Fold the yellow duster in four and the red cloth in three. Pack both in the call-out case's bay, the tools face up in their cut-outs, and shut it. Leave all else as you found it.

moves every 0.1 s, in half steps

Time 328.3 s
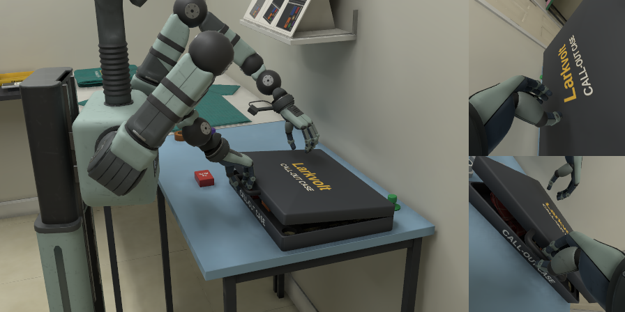C521 R502648579509600503594491531001t513530605i518544605m503544605r489543603e487553531 L545636616513599502426508567035t512485604i518437605m503437605r489437602e470544637

L544498454499494495500
L546500455500494496500
L546500455500494496500
L546500458500494496500
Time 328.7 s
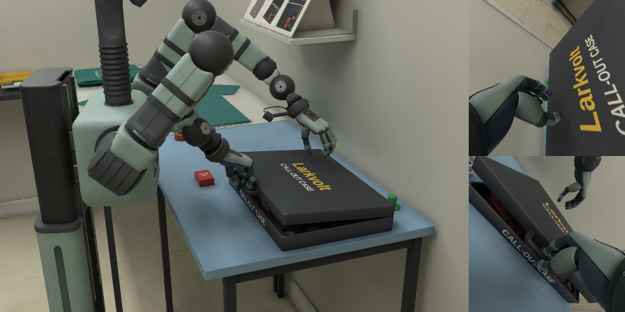C521 R502648579509600503594491531001t513530605i518544605m503544605r489543603e487553531 L556636606516599503424510564035t512485604i518437605m503437605r489437602e476547630

L547502460500496496500
L550502463500496496500
L550502463499496497500
L552504464499496497500
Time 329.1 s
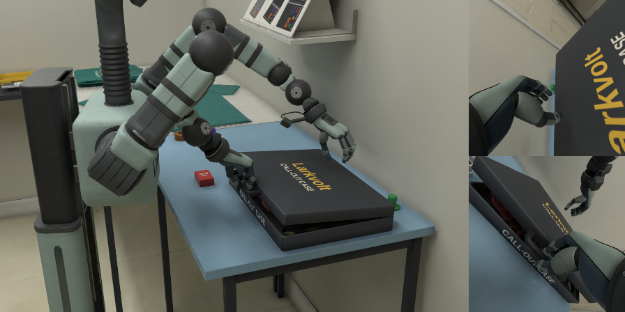C521 R502648579509600503594491531001t513530605i518544605m503544605r489543603e487553531 L567637598518598503422512561035t512485604i518437605m503437605r489437602e483553624

L553506466499496497500
L552506468499498497500
L552506468499498497500
L554506472
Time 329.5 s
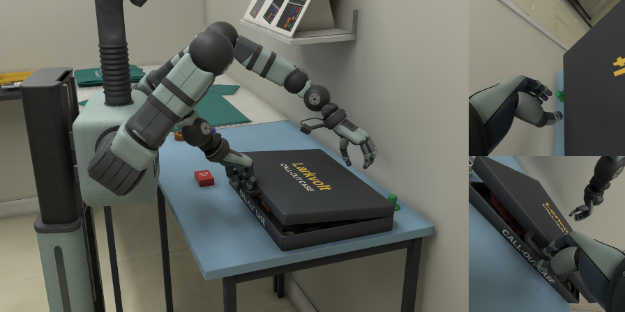C521 R502648579509600503594491532001t513530605i518544605m503544605r489543603e487553531 L580639590519598503421513560035t512485604i518437605m503437605r489437602e490561620

L555512475501500498500
L555520479
L549524480
L541526485
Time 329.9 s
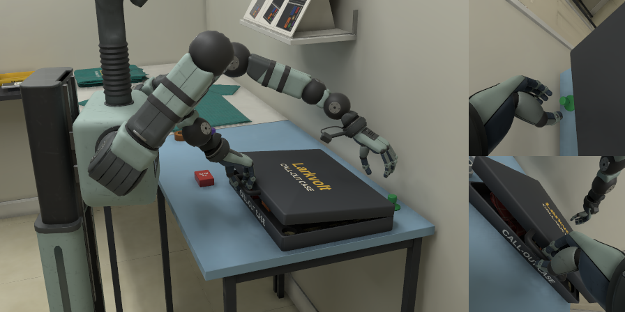C521 R502648579509600503594491532001t513530605i518544605m503544605r489543603e487553531 L591644586519598503421513560035t512485604i518437605m503437605r489437602e498574617

L533522492
L524516496
L512508496
hold
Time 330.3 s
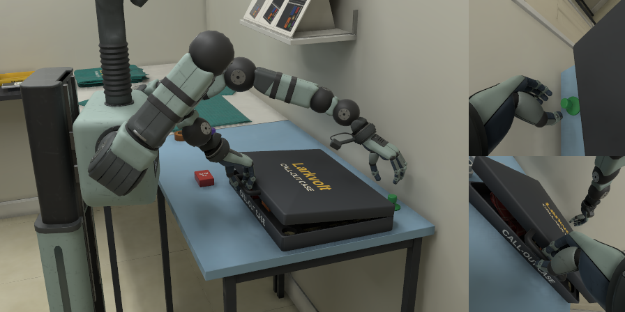C521 R502648579509600503594491531001t513530605i518544605m503544605r489543603e487553531 L596647584519598503421514560035t512485604i518437605m503437605r489437602e502584616

L498498499
hold
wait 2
L497502498501502498500
L499506495502506497500
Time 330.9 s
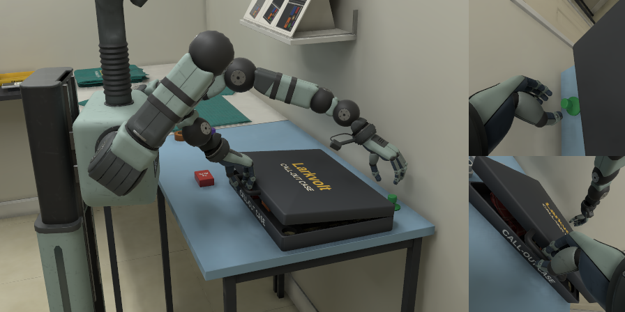C521 R502648579509600503594491532001t513530605i518544605m503544605r489543603e487553531 L597647584520598503422514561035t512485604i518437605m503437605r489437602e502584616

L500512493502508497500
L501514491502510497500
L502514492503512495500
L501516494503510495500
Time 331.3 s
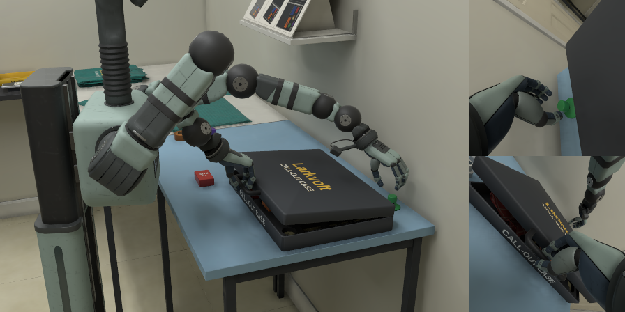C521 R502648579509600503594491531001t513530605i518544605m503544605r489543603e487553531 L598651583523597503428515567035t512485604i518437605m503437605r489437602e503588616

L501516494502508497500
L500518496501506498500
L501518498
L500516500
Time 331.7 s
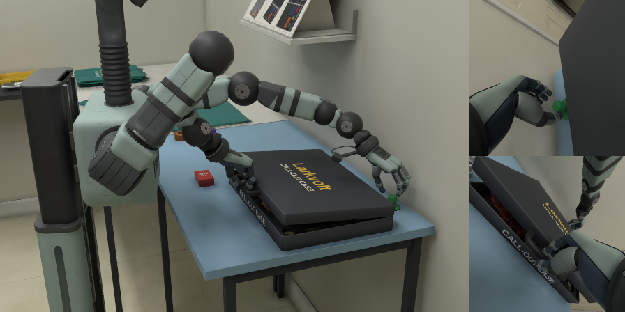C521 R502648579509600503594491531001t513530605i518544605m503544605r489543603e487553531 L599655582524597503430515570035t512485604i518437605m503437605r489437602e504593616

L500518500
L500516500
L497516501
L497512501
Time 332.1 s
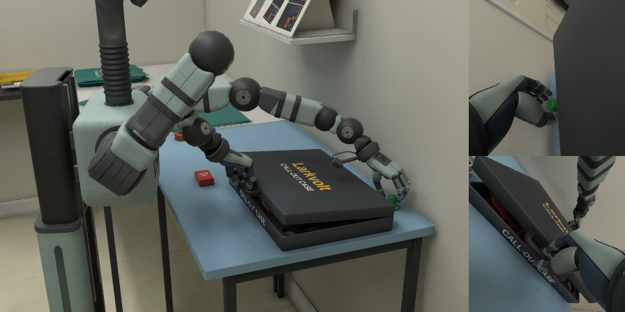C521 R502648579509600503594491531001t513530605i518544605m503544605r489543603e487553531 L599659582524597503430515570035t512485604i518437605m503437605r489437602e505597616

L497510501
L498506499
hold
L496500500
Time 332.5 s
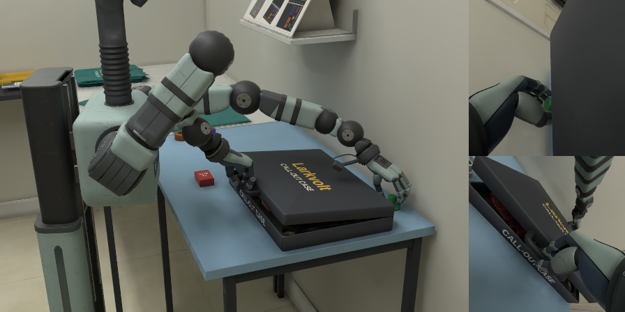C521 R502648579509600503594491532001t513530605i518544605m503544605r489543603e487553531 L600661582524597503430515570035t512485604i518437605m503437605r489437602e505599616

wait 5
L496496500
hold
hold
hold
Lt500497500i500504500m500504500r500503500
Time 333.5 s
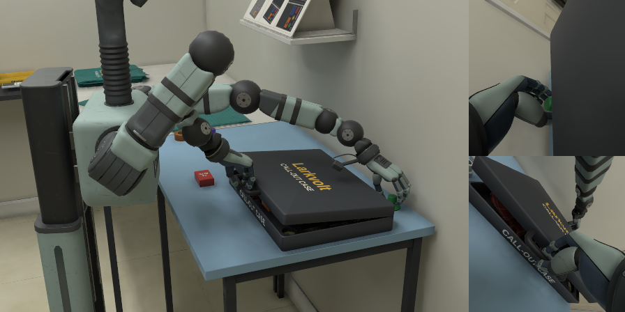C521 R502648579509600503594491531001t513530605i518544605m503544605r489543603e487553531 L600660582524597503430515570035t512485604i518437605m503437605r489437602e505599616

Lt500495500i500506500m500505500r500505500
Li500506500m500505500
Lt500496500i500506500m500505500r500505500
Lt500496500i500506500m500505500r500505500
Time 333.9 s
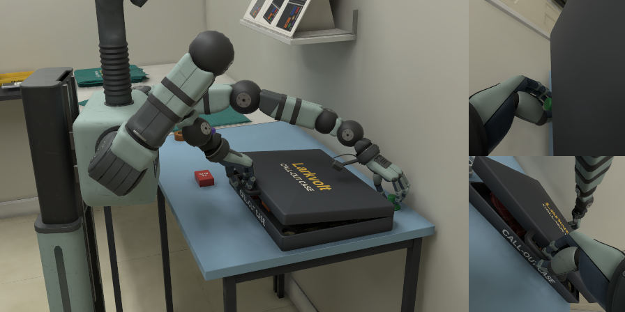C521 R502648579509600503594491531001t513530605i518544605m503544605r489543603e487553531 L600660582524597503430515570024t512480604i518444606m503443605r489442602e505599616

Lt500496500i500506500m500505500r500505500
Lt500496500i500506500m500506500r500505500
Lt501497499i500503499m500501499r500506500
Lt501490497i499505497m500502498r500506500
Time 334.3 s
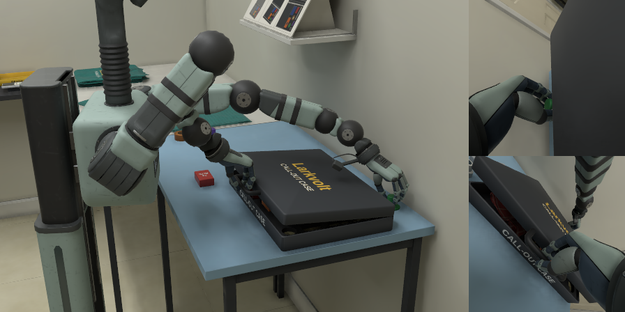C521 R502648579509600503594491531001t513530605i518544605m503544605r489543603e487553531 L600660582524597503430515570019t512479605i518448606m503447606r489449602e505599616

Lt502484495i499508496m500504497
Lt501483495i499509497
Lt501490498i500506499m500504499
hold
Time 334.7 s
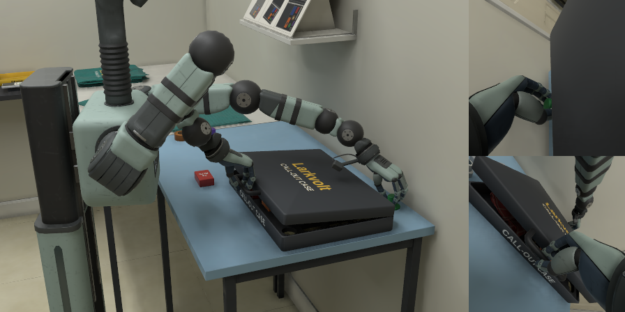C521 R502648579509600503594491532001t513530605i518544605m503544605r489543603e487553531 L600660582524597503430515570016t513476604i518449605m503447605r489453602e505599616

Lt500491498i500507498
Lt500489498i499508498m501505499r500501500
hold
hold
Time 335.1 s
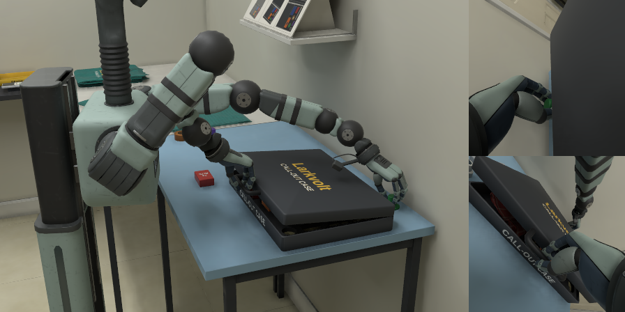C521 R502648579509600503594491531001t513530605i518544605m503544605r489543603e487553531 L600660582524597503430515570015t512476604i518449606m503447606r489454602e505599616

L496484500
L496468500
L496452500
L494440499
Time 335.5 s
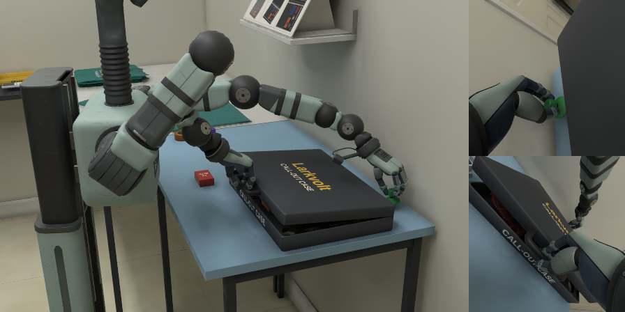C521 R502648579509600503594491531001t513530605i518544605m503543605r489543603e487553531 L599654582524597503430515570014t512476605i517450606m504448605r489454602e505595616

L492434498
L488434500
L477444503
L465452507
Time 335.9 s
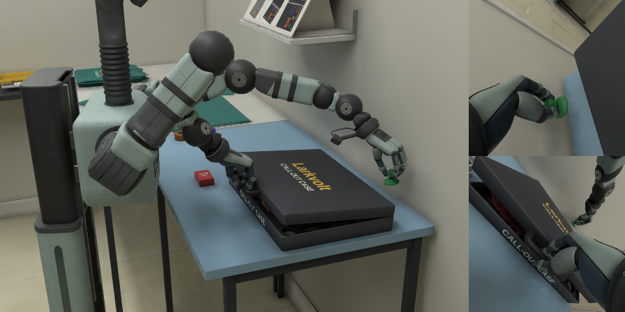C521 R502648579509600503594491532001t513530605i518544605m503543605r489543603e487553531 L597641582524597503430515570014t512475605i517450606m504448605r489454602e502583617

L452464513500498500500
L444474520500496500500
L441484521500496500500
L443488522500496500500
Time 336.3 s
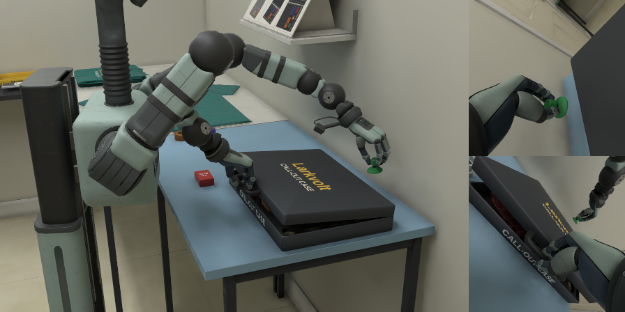C521 R502648579509600503594491532001t513530605i518544605m503544605r489543603e487553531 L586635586525597504428516568014t512475605i517450606m504448605r489454602e494566618

L442490523499496502500
L442490526
L443490529
L443492529t502489497r500501500
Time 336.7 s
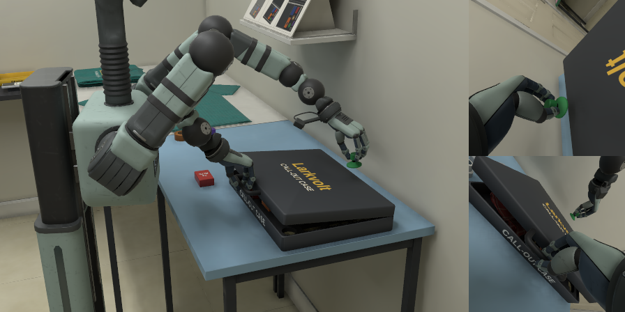C521 R502648579509600503594491531001t513530605i518544605m503544605r489543603e487553531 L574634593524597504427516567014t512475605i517450606m504448605r489454602e486556620

L443492529
L444492532
L446494535
L446494535
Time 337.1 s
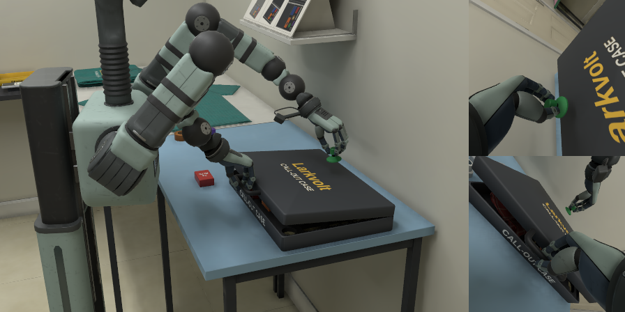C521 R502648579509600503594491532001t513530605i518544605m503544605r489543603e487553531 L562632600524597504427516566013t512475605i517450606m504448605r489455602e478548623

L447494534
L449494535
L450496537
L450496540
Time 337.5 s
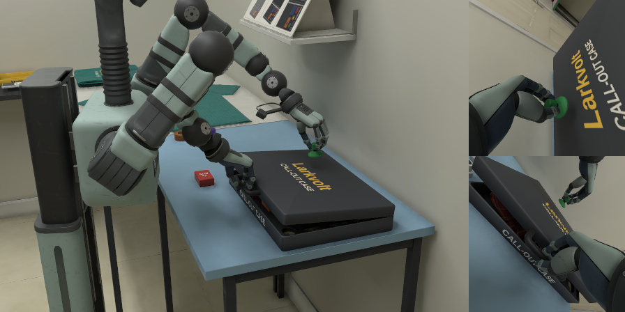C521 R502648579509600503594491532001t513530605i518544605m503544605r489543603e487553531 L551632608524597504427515567013t513475605i517450606m504448605r489455602e470543628

L450496537
L451496538
L452496541
L452496541
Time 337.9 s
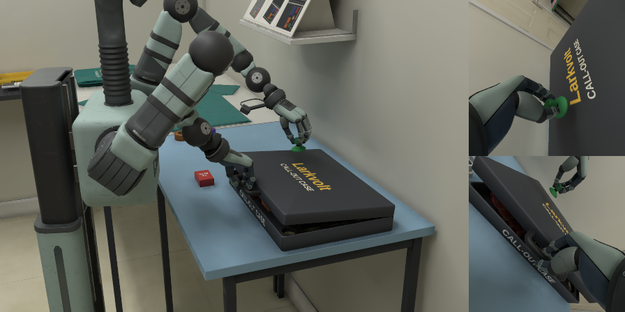C521 R502648579509600503594491532001t513530605i518544605m503544605r489543603e487553531 L540631618524597504427515566013t513475605i517450606m504448605r489455602e463540634

L454498542
L454500542
L455500543
L454500545
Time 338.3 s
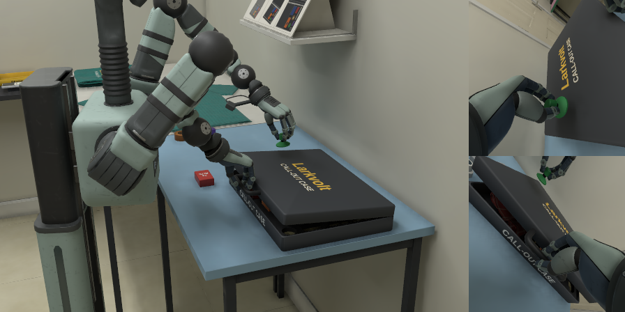C521 R501648579509600503594491531001t513530605i518544605m503544605r489543603e487553531 L530631627524597504427515566013t513475604i517450606m504448605r489455602e456538641

L456500546e472498523
L457502544e484498504
L459504545e495498492
L459502545e503498490
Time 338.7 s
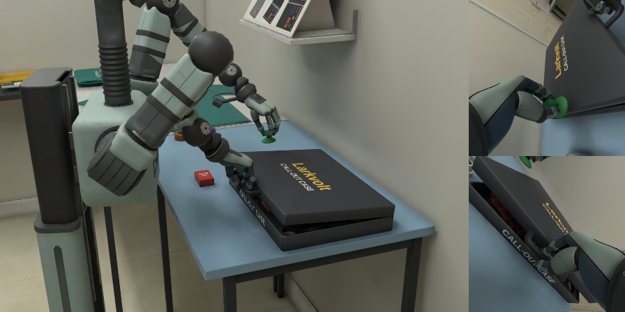C521 R501648579509600503594491532001t513530605i518544605m503544605r489543603e487553531 L521632638524597504427516566013t513475604i517450606m504448605r489455602e451538643

L460504548e509500493
L460504548e514502499
L464504544e515504502
L470504538e516506505
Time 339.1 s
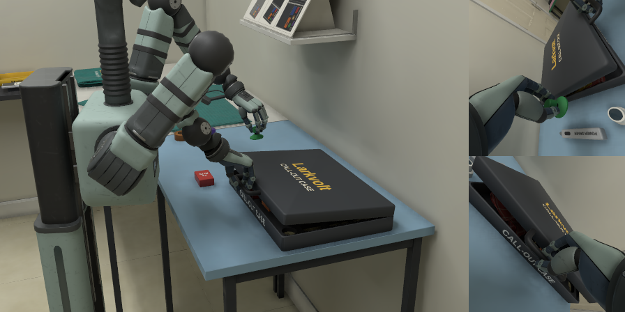C521 R502648579509600503594491531001t513530605i518544605m503544605r489543603e487553531 L513633648524597504427516566013t513475604i517450606m504448605r489455602e453538643

L478504529e513506505
L484502519t500489497i500506498e510504503
L490498508e506502501
hold
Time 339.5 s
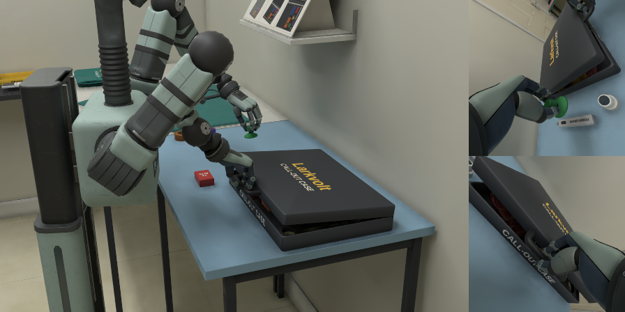C521 R502648579509600503594491531001t513530605i518544605m503544605r489543603e487553531 L510633653524597504427515566013t512475604i518450606m504448605r489455602e455539644

hold
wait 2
L499498497
L500498496
hold
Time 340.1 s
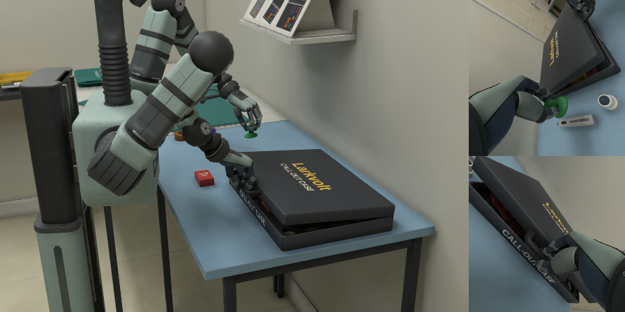C521 R502648579509600503594491532001t513530605i518544605m503544605r489543603e487553531 L510633653524597504427515566013t512475604i518450606m504448605r489455602e455539643

hold
hold
R498486499
R503472499
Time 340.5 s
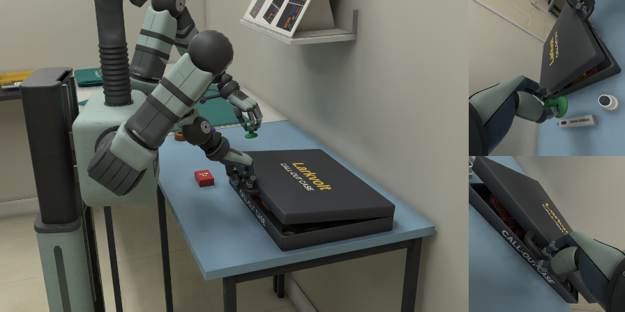C521 R502646579509600503594491532002t513529605i518544605m503544605r489543603e487552530 L510633653524597504427515566013t512475604i518450606m504448605r489455602e455539643

R506456501501500498500 L498498499501500498500
R508442502502500497500
R511438502502500497500 Lt502489497
R514442504500500496500
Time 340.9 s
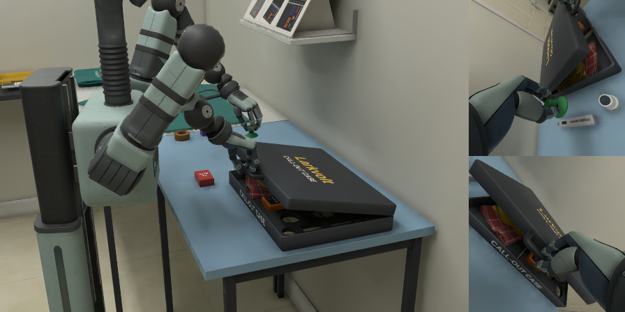C521 R504635580511599504594489532003t513528605i518544605m503544605r489543604e483548522 L510633653524597504427516566013t512475604i518450606m504448605r489455602e455539644

R516444505
R518444506e492494470
R520444505502502497500
R522448506
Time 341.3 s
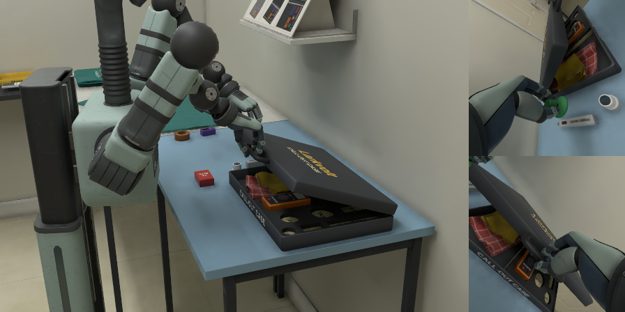C521 R509623582513599504594487531005t512526605i518544605m503544605r489543604e480546516 L510633653524597504427515566013t512475604i518450606m504448605r489455602e455539644

R524448507500500496500
R525448508
R528450508501500498500
R530452509502500497500
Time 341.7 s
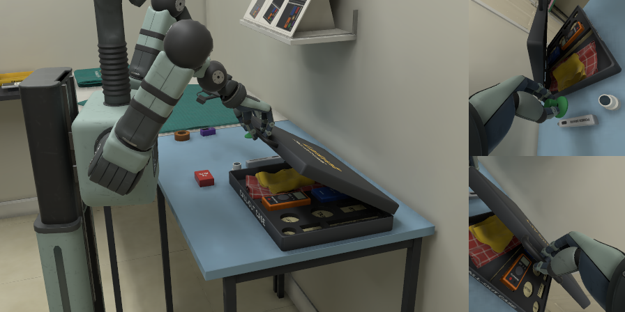C521 R515612584515599505594485531006t512525606i518543605m503544605r489543603e478544513 L510633653524597504427516566013t512475604i518450606m504448605r489455602e455539644

R530454509
R532456510500500496500
R536456510502500492500
R538460511503500490500
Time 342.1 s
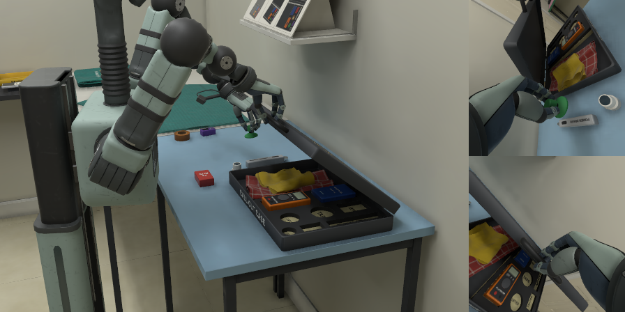C521 R522603586519598506593480531007t512524606i518543605m503544605r489543603e476544512 L510633653525597504427516566013t512475604i518450606m504448605r489455602e455539644

R539462512503500490500
R539464512503502490500e508506510
R541466513504502489500e510506511
R543468514503500488500
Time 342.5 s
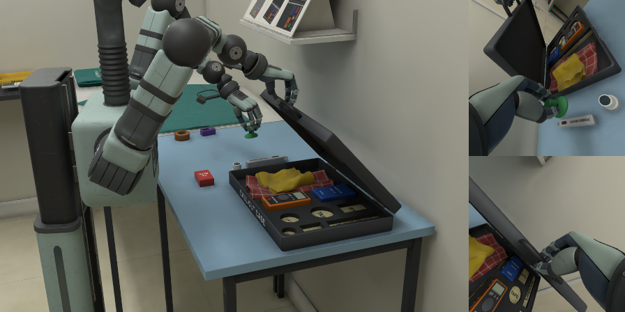C521 R531594589526596509591472530007t512524606i517543605m503544605r490542603e477544514 L510633653524597504427515566013t512475604i518450606m504448605r489455602e455539644

R543470514503500488500
R543472514504500489500
R545474515504500489500
R546476513503500490500
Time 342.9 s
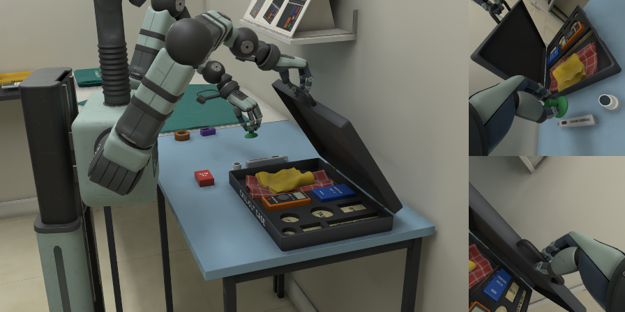C521 R541588592534593511589464529005t512526606i517543605m503544605r490541602e478544517 L510633653524597504427516566013t512475604i518450606m504448605r489455602e455539644

R547476514503500490500
R549480515504500489500t501507499i500503500m500503500r500506500
R548482517503500488500t501508498
R547482514503500488500
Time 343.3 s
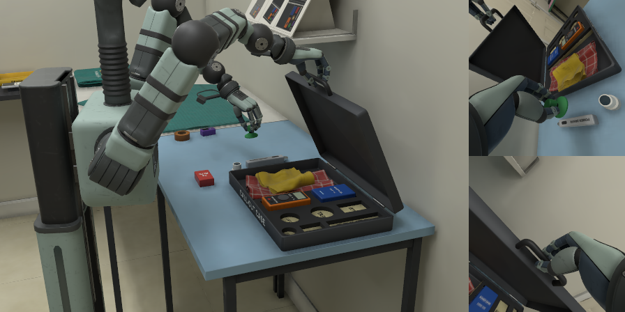C521 R552583596542590513585456529004t512529605i517545605m503546605r490546602e480546521 L510633653524597504427516566013t512475604i518450606m504448605r489455602e455539644

R547482514504500489500t500507498
R547484514504500489500t500507499
R549486515504500489500
R550488514504500489500
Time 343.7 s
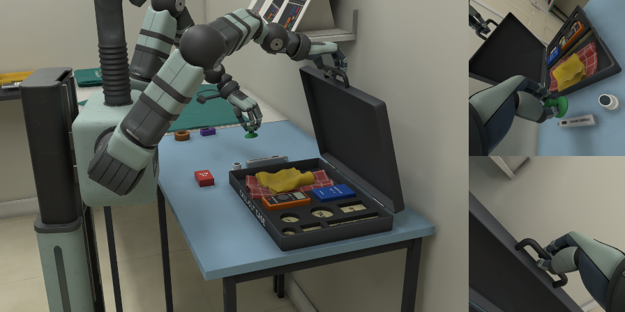C521 R563580600549586516581449527001t512533605i518546605m503547605r490547602e483549526 L510633653524597504427516566013t512475604i518450606m504448605r489455602e455539644

R549490515504500489500t501505499
R550490514504500489500t501504499
R549492515503500490500t501503499
R550496514503500490500
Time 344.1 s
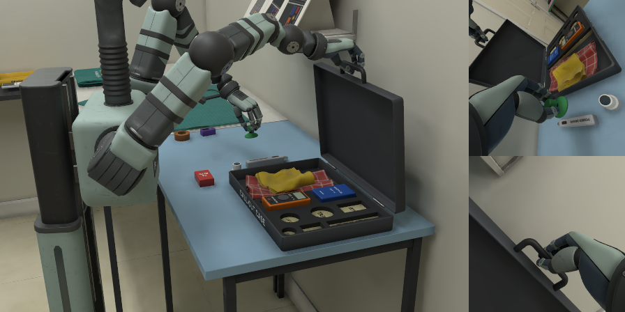C521 R575578604555581518577442526000t512534604i518546605m503547605r490547602e487553532 L510633653524597504427516566013t512475604i518450606m504448605r489455602e455539644

R549498515503500488500t501502499
R549498515503500488500
R552500515504500489500
R550504514504500489500t501502499
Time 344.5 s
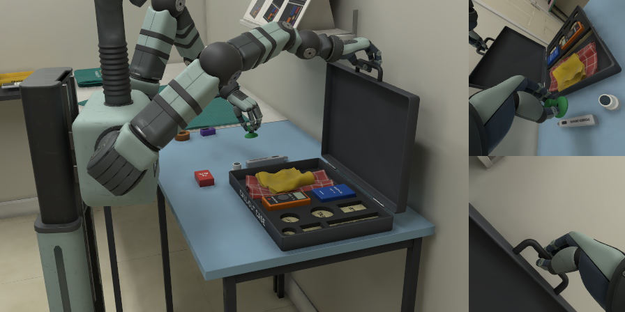C521 R587578608562576520572435524001t513533604i518546605m503547605r490547602e492560539 L510633653524597504427516566013t512475604i518450606m504448605r489455602e455539644

R544504512503500490500
R538504511502500492500t501501500
R527504509502500492500t500501500
R516502505
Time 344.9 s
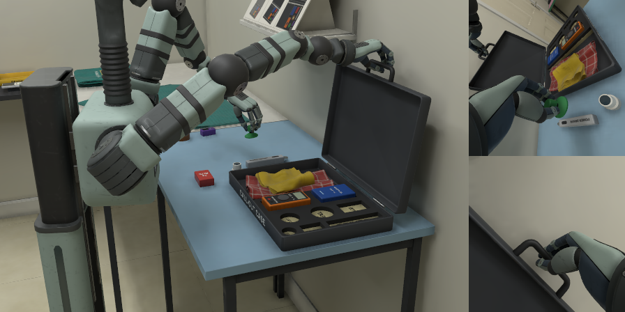C521 R595580611566572522568430523002t513532604i518546605m503547605r490547602e495567545 L510633653524597504427516566013t512475604i518450606m504448605r489455602e455539644

R507500500
R500498496501500498500
Lt501489496m499503499
hold
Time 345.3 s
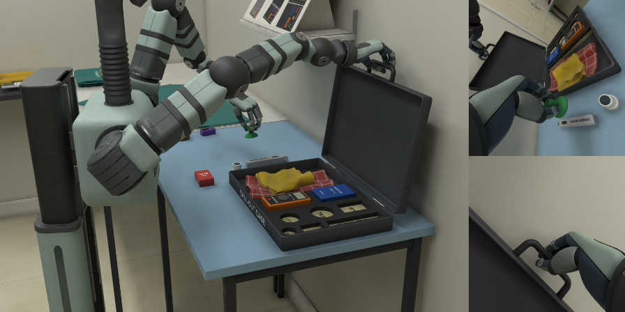C521 R596580611567571522567430523002t513532605i518546605m503547605r490547602e495569546 L510633653524597504427516566013t512475604i518450606m503448605r489455602e455539644

Rt500500499i500503500m500502500r500502500
Rt500496499i500506500m500505500r500506500
Rt499491499i500509500m500509500r500508500
Rt499487500i500511500m500510500r500508500
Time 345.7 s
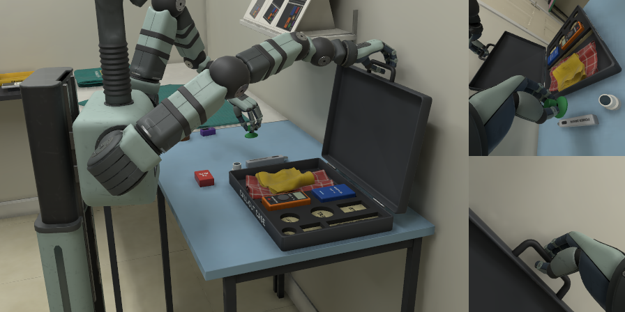C521 R596580611567571522567430523015t513526604i518553605m503554605r490553602e495568546 L510633653524597504427516566013t513474604i518450606m502448606r489455602e455539644

Rm500508500r500508500
Rt500495500
Rt500499500
Rt500499501
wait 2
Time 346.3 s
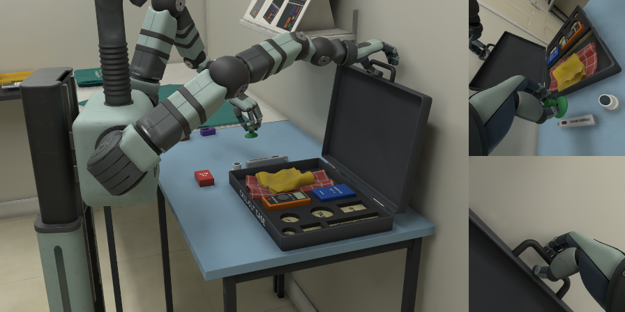C521 R596579611567571522567430523027t512520604i518560605m503560605r490560602e495568546 L510633653524597504427516566013t513474604i518450606m502448606r489455602e455539644

R495496497
R490490497
R484484492
R480478490
